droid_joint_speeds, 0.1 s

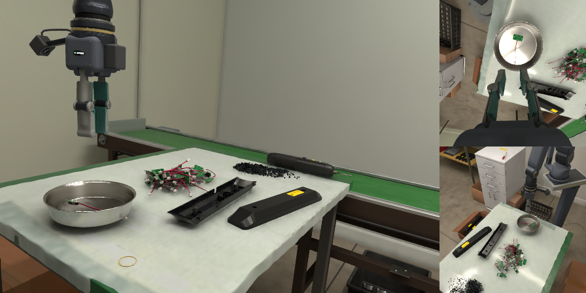R joints -27 23 -3 138 2 19 49, 358 112 166, 0 -1 -100, 44 90 -1, 27. Camera 407 -451 261, 27 94 -21, 96 -26 8

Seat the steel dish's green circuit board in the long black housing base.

[-0.49, 0.38, -0.07, 0.14, 0.37, -0.50, 0.68, 0.81]
